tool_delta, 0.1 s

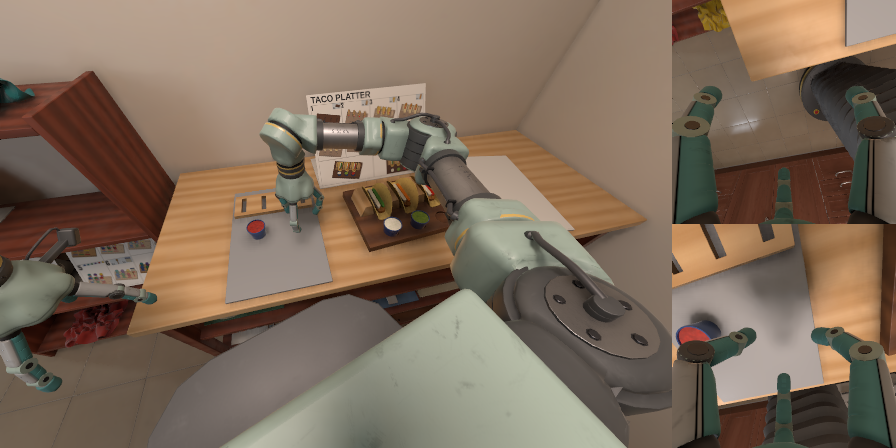R -97 463 410, 1 100 0, 84 -1 -54, 71, tips 0 -44 146, 38 22 147, -37 21 146. L -399 386 109, 0 100 0, 88 0 48, 142, tips 0 82 147, 71 -41 147, -71 -41 147. Base. Head -29 50. Camera 554, 0 77 64, 100 0 0

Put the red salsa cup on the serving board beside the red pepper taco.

R464445500500500510501t500500500i500500500m500500500 L500500500 B500500500
